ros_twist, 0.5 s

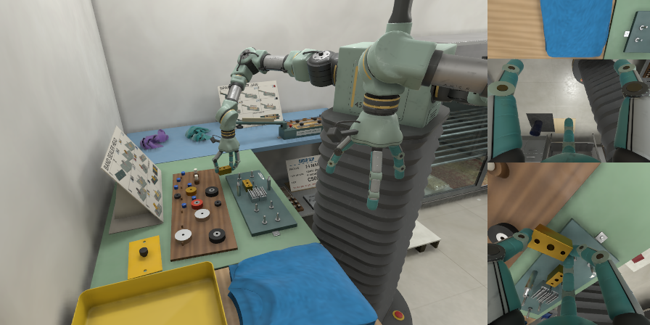R 222 -538 76, -1 0 -100, -94 34 1, 39, tips 0 -65 144, 7 4 146, -8 4 146. L 436 122 360, 0 0 -100, 0 -100 0, 142, tips 0 82 147, 71 -41 147, -71 -41 147. Base. Camera 971 299 674, -63 -63 -46, -69 72 -4

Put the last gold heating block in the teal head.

right_twist: {linear: {x: -0.043, y: 0.142, z: -0.005}, angular: {x: -0.01, y: 0.01, z: 1.84}}
right_gripper: {position: 0.024}
right_thumb: {thumb_x: 0.000, thumb_y: 0.000, thumb_z: 0.000}
right_index: {index_x: 0.000, index_y: 0.000, index_z: 0.000}
right_middle: {middle_x: 0.000, middle_y: 0.000, middle_z: 0.000}
left_twist: {linear: {x: 0.000, y: 0.000, z: 0.000}, angular: {x: 0.00, y: 0.00, z: 0.00}}
left_gripper: {position: 0.142}
left_thumb: {thumb_x: 0.000, thumb_y: 0.000, thumb_z: 0.000}
left_index: {index_x: 0.000, index_y: 0.000, index_z: 0.000}
left_middle: {middle_x: 0.000, middle_y: 0.000, middle_z: 0.000}
cmd_vel: {linear: {x: 0.000, y: 0.000}, angular: {z: 0.000}}
